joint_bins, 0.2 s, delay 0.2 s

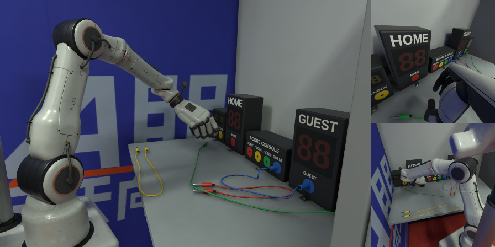R joints -25 13 102 -69 71 118, 676 117 74, 43 10 -90, 20 -98 -2, 13, tips 24 42 155, 24 92 157, 9 62 105, -14 57 94, -31 55 85. Torso joints 359. Base. Camera -2 -652 363, 58 79 -22, 80 -59 0

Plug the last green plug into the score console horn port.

126 137 123 127 121 131 26 128 128 128 128 128 128 128 128 128 128 128 128 128 128 128 128 128 128 128
